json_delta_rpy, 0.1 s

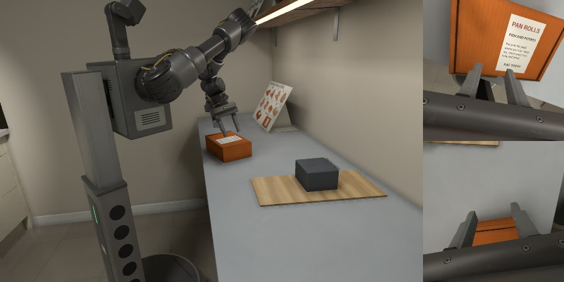R 394 -220 158, 5 -40 -92, -95 28 -17, 55. L 465 -37 141, -2 -20 -98, -29 -94 20, 38. Base. Camera -358 -1041 490, 58 75 -31, 77 -63 -8

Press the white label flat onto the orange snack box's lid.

{"right": {"grip": 0.63}, "left": {"position": {"x": 8.4, "y": 19.3, "z": 2.9}, "rotation": {"roll": 0.3, "pitch": -0.3, "yaw": 0.0}, "grip": 0.63}}
